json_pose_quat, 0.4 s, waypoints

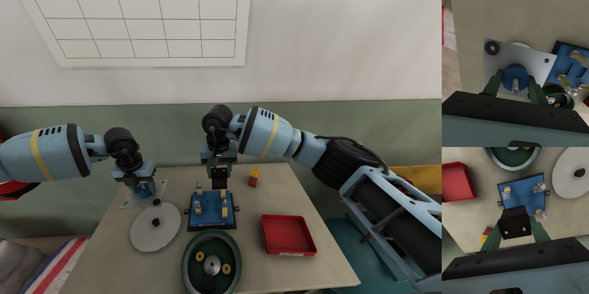R 478 -13 235, 0 -1 -100, -2 100 -1, 56. L 461 257 182, 1 0 -100, 1 -100 0, 52. Base. Camera 119 -3 624, 80 -4 -60, -4 -100 0
{"right": {"position": [0.478, -0.013, 0.235], "rotation": [0.001, -0.012, 1.000, -0.006], "gripper": 0.056}, "left": {"position": [0.461, 0.257, 0.182], "rotation": [0.000, -1.000, -0.004, -0.003], "gripper": 0.052}, "base": [0.000, 0.000, 0.000]}

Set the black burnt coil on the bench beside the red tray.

{"right": {"position": [0.485, -0.108, 0.223], "rotation": [0.000, -0.011, 1.000, -0.003], "gripper": 0.046}, "left": {"position": [0.460, 0.256, 0.186], "rotation": [0.001, -1.000, -0.005, -0.004], "gripper": 0.042}}
